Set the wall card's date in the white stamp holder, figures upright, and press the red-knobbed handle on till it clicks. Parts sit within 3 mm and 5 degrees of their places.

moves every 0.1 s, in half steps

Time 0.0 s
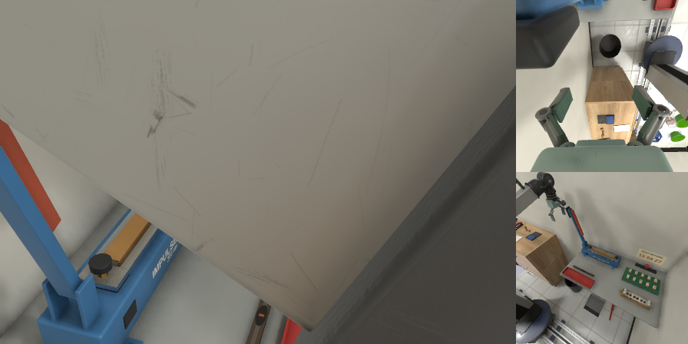C533 R454542296500600500597500477096e476493286

hold
R520502495
R551504487
R588508481
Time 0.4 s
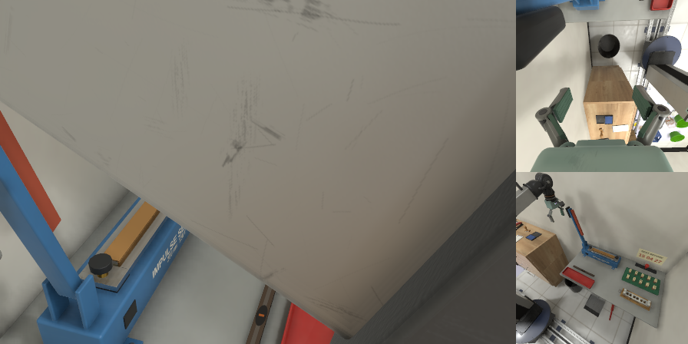C533 R457542296500600500597500477096e479493285

R615510480
R626514493
R627516512
R617518542
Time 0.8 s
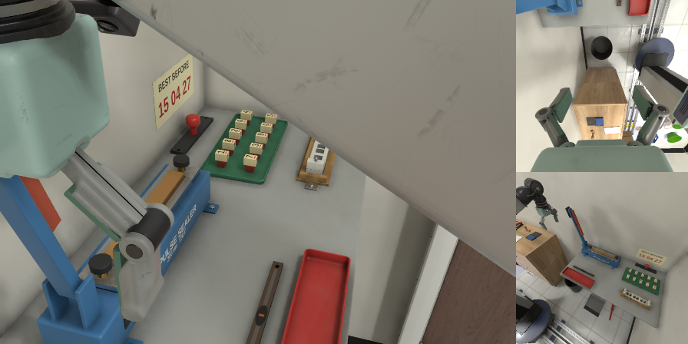C533 R478544294500600500597500477096e499496283

R601520569
R584522595
R566522615
R553522626
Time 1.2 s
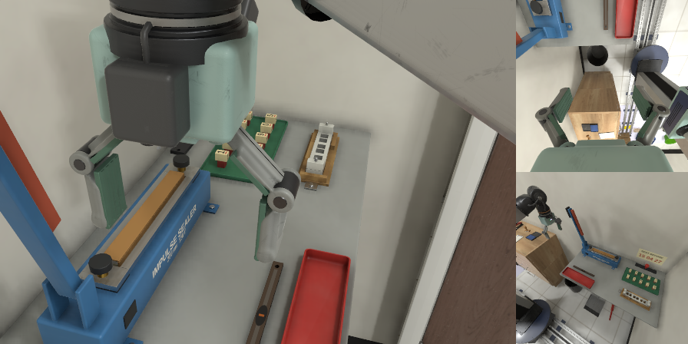C533 R495548312500600500597500477096e513500295

R545520631
R543522632
R543520632
R543520632
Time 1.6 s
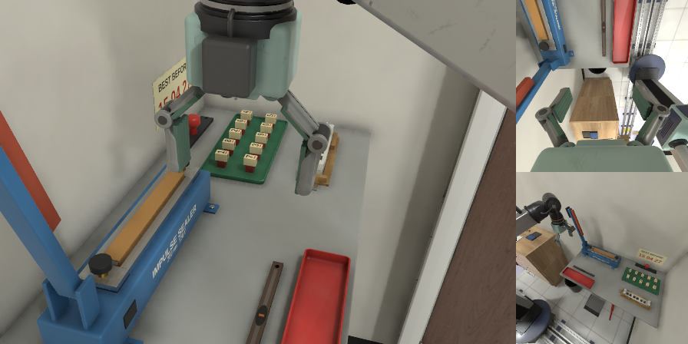C533 R503552335500600499597500477096e519502316

R541520629
R534516603
R519510559
R507504521
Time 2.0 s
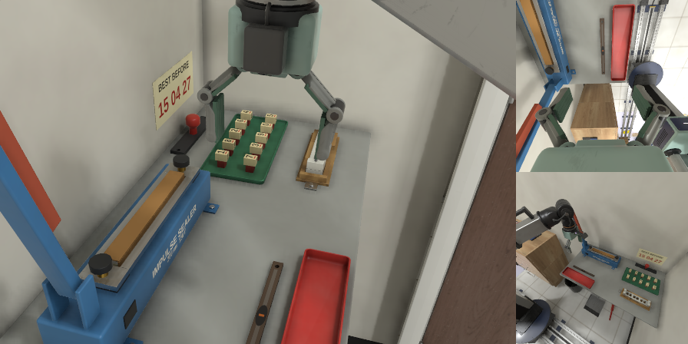C533 R508555351500600499597500477096e523504333

hold
hold
B501500500
B508500500
B520500499
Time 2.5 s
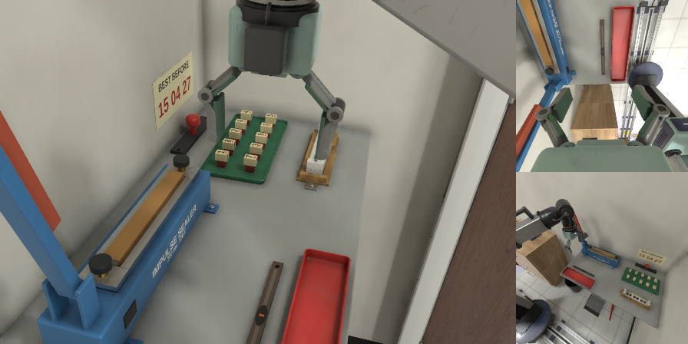C533 R508554352500600500597500477096e523505334

B535500499
B547500499
B556499498
B561499498
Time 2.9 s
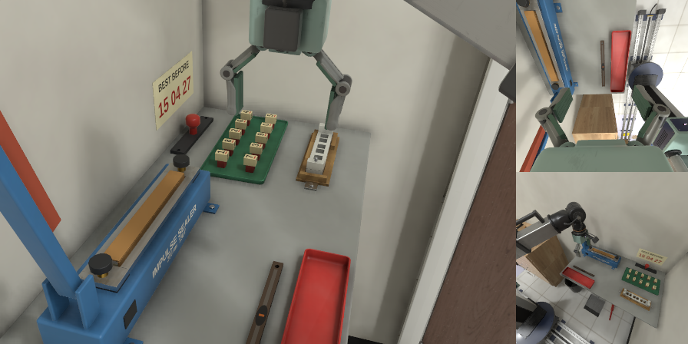C533 R513555370500600500597500477096e528505351

B563500498
B562500498
B559500498
B551500499
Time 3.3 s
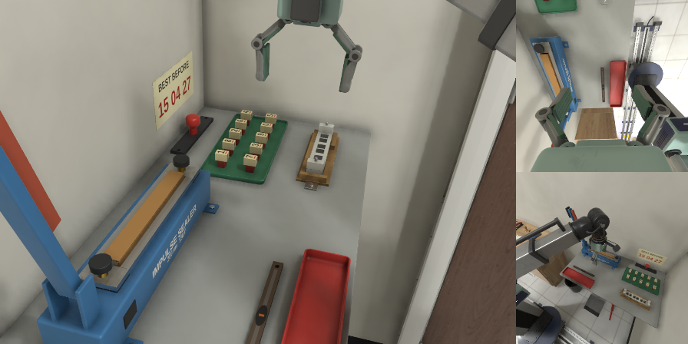C533 R520555396500600500597500476096e535505378

B541500499
B528500499
B515500499
hold
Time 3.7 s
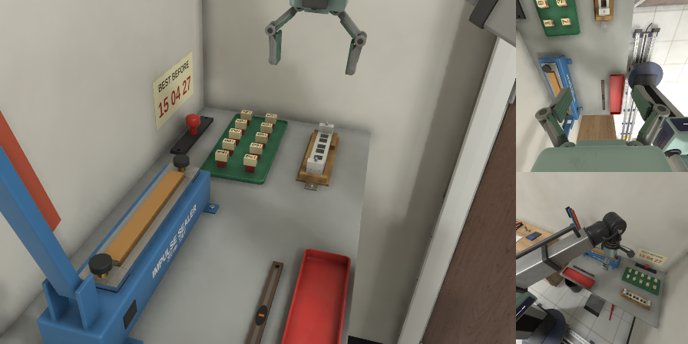C533 R524555410500600500597500476096e539505391

hold
hold
hold
hold
hold
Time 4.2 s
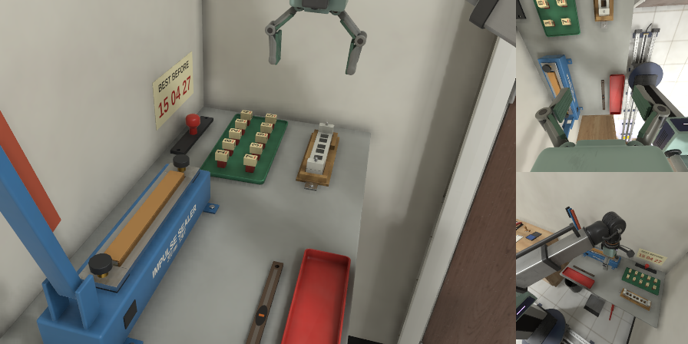C533 R524555409500600500597500476096e539505390

R489522520500500500460
R474546543500500500460
R460572566500498500460
R453586579500498500460
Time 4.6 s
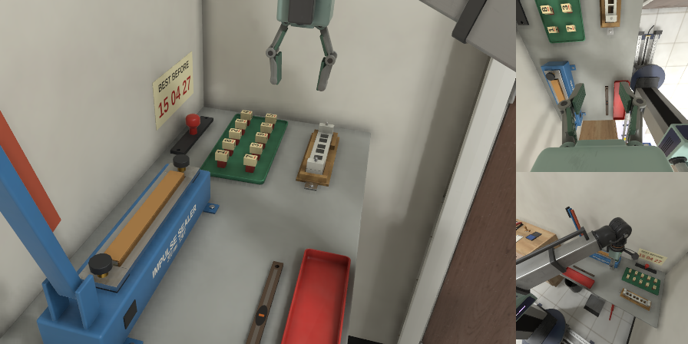C533 R519563417500600500597500476055e535510396

R449592584500498500480
R449596586500498500500
R449598584
R453600579
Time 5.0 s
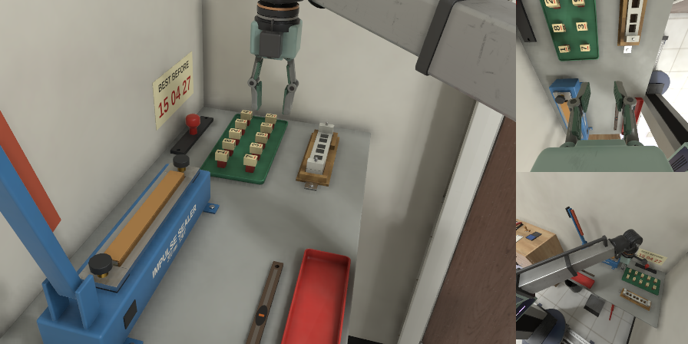C533 R510580432500600499597500477040e526524411

R457604571502498501500
R464606561
R474598543
R485582527
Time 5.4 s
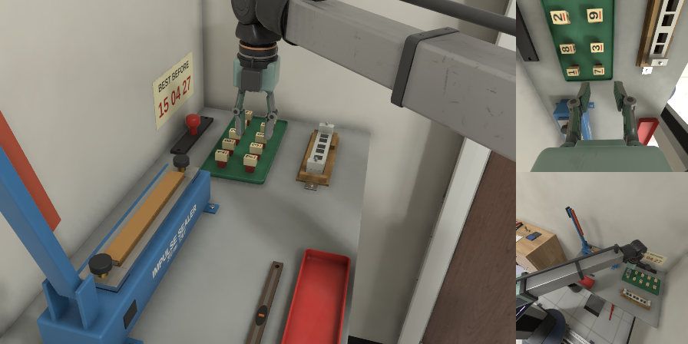C533 R504598442500600500598500478040e519540421

R492560514
R496546507
R497532503
R499524502
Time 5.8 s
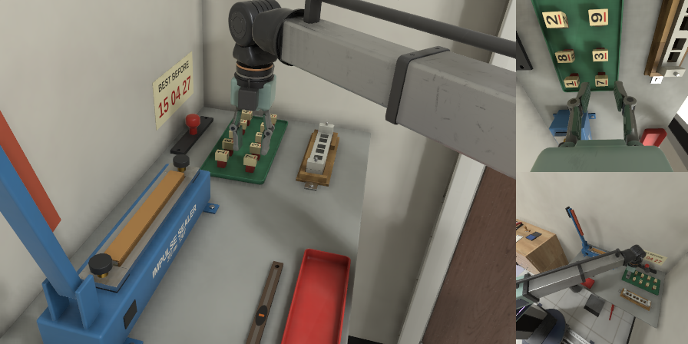C533 R503606443500600500598500478040e518548423

R500512500
hold
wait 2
R500508500
R500518500
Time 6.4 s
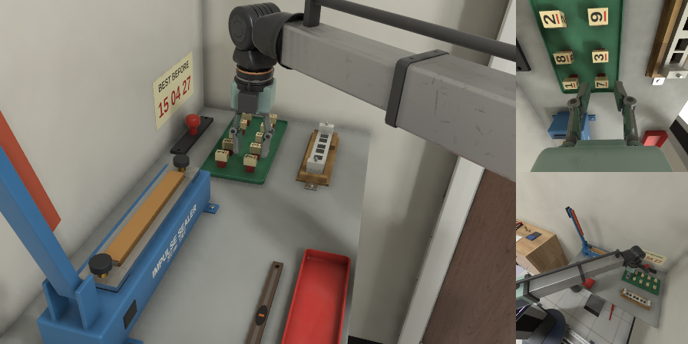C533 R503607443500600500598500478040e518550423

R500526500
R500528500
R500520500498498499500
hold
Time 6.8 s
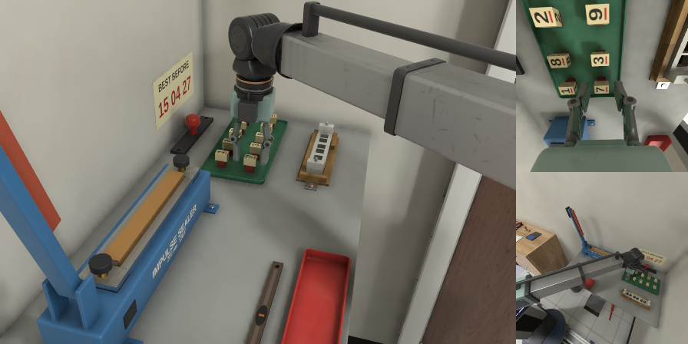C533 R503612443500600500598500478040e518554423

hold
R500500500500500500480
hold
hold
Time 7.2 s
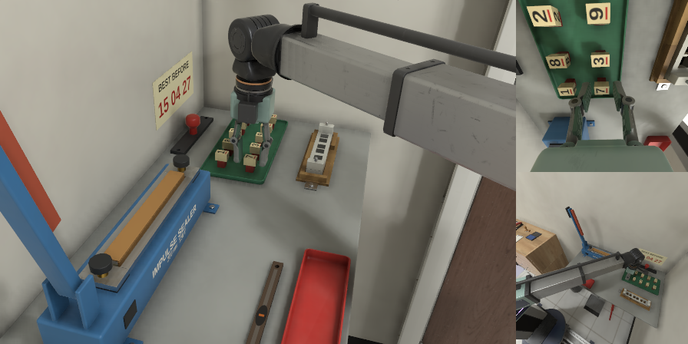C533 R503612443500600500598500479029e518554424

hold
hold
hold
R500472500500500500496
R502444501
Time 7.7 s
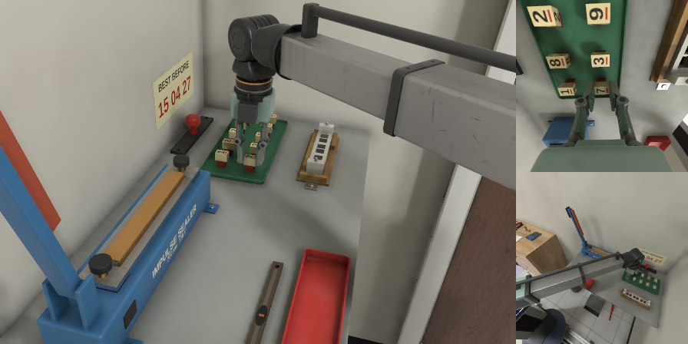C533 R503612443500600500598500479023e518553424

R514424510
R529426522500502500500
R557450544
R577474561
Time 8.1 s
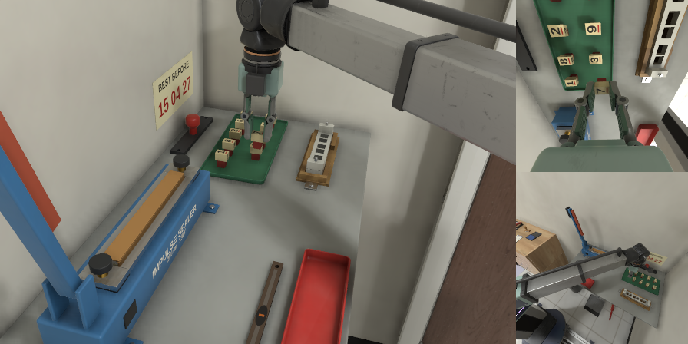C533 R506600446500600500598500478023e522543427

R593492572500502500500
R598500577
R600502576500502500500
R600502576500502500500
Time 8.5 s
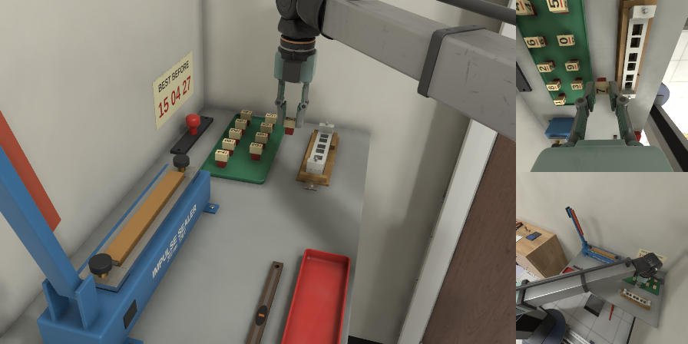C533 R524598460500600499597500477023e537542438

R595502572
R586504566
R566514550
R545526534
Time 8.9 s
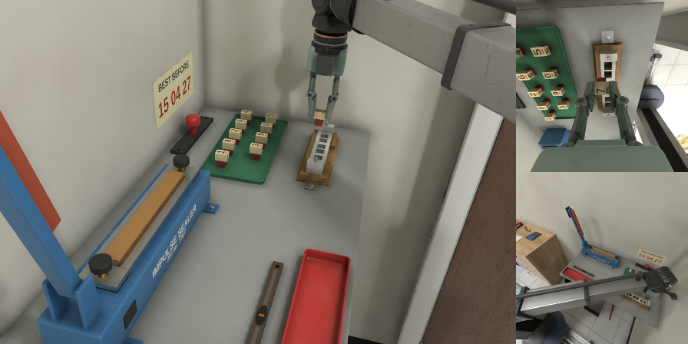C533 R540599471500600499597500476023e550543449

R522532518
R511532507
R502526501
R500520500
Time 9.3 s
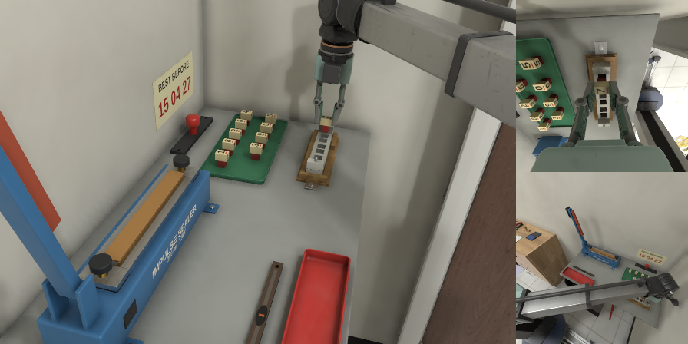C533 R543604474500600499597500476023e553547451

R500512500
hold
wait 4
R498500499
R498502499
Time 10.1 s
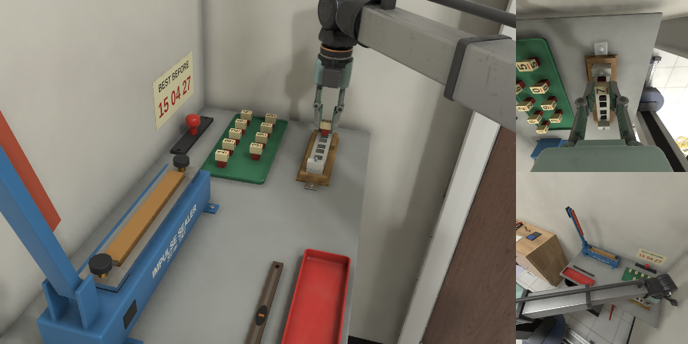C533 R543606474500600500597500476023e553549451

R498506499
R500510500
R500514500
R500514500
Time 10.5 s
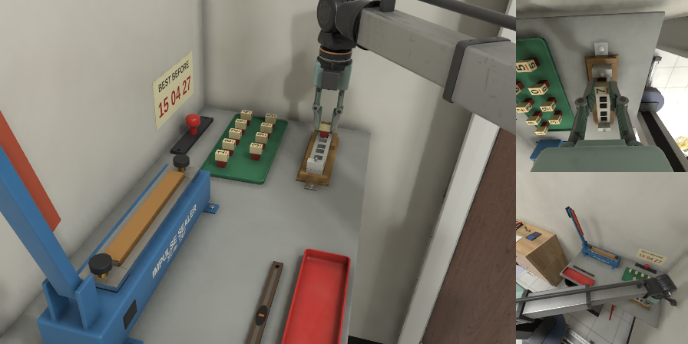C533 R542607474500600499597500476023e553550451

R500514500
R500514500
R500514500
R500514500502500499517
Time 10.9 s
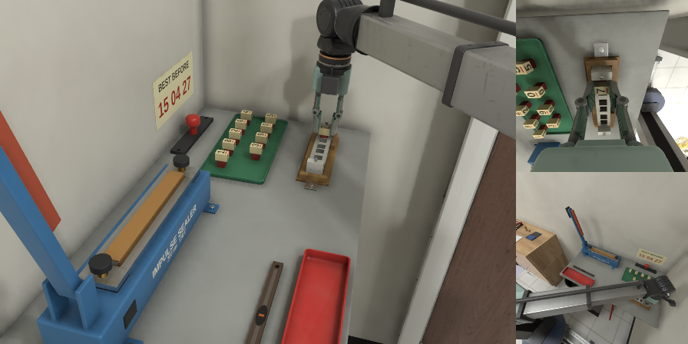C533 R542610474500600499597500476023e553552451

R500510500
R500506500500500500500
hold
hold
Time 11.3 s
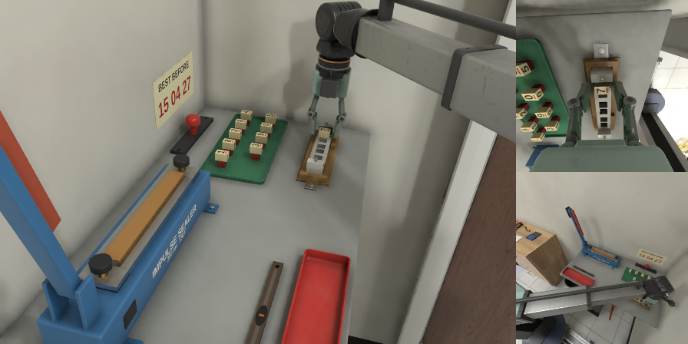C533 R542611474500600500597500476040e552553451

hold
R498474499
R490450499
R464444497
